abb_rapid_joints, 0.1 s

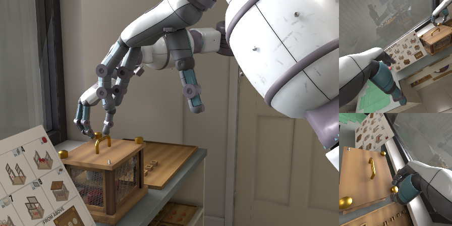R joints 131 28 -104 87 95 -49 12, 830 34 193, -1 -4 -100, 67 74 -4, 29, tips 21 33 153, 34 83 154, 9 83 154. L joints 12 79 65 121 90 -103 19, 459 546 411, 0 1 -100, -100 2 0, 119, tips 21 14 152, 30 -130 154, 6 -130 154. Torso joints 428. Base. Camera 230 1171 543, 30 -93 -23, -95 -31 0
T_ROB_R: MoveAbsJ [131.3,28.2,-103.5,87.1,94.6,-49.3,11.6], vmax, fine, tool0;
T_ROB_R: g_MoveTo 29.5;
T_ROB_R: Set_thumb [20.7,33.2,153.1];
T_ROB_R: Set_index [34.1,83.2,154.4];
T_ROB_R: Set_middle [9.5,82.9,154.3];
T_ROB_L: MoveAbsJ [11.6,78.6,64.9,120.5,90.2,-102.7,19.5], vmax, fine, tool0;
T_ROB_L: g_MoveTo 119.0;
T_ROB_L: Set_thumb [21.4,13.5,151.9];
T_ROB_L: Set_index [29.9,-129.6,153.6];
T_ROB_L: Set_middle [5.8,-130.1,154.5];
Set_torso [428.0];
Set_base [0.0,0.0,0.0];

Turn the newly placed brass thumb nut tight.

T_ROB_R: MoveAbsJ [127.1,27.7,-98.1,81.4,106.8,-53.2,-14.7], vmax, fine, tool0;
T_ROB_R: Set_thumb [20.0,32.9,153.1];
T_ROB_R: Set_index [34.0,82.5,154.4];
T_ROB_L: MoveAbsJ [11.6,78.6,64.9,120.5,90.1,-102.7,19.4], vmax, fine, tool0;
Set_base [0.1,0.0,0.0];
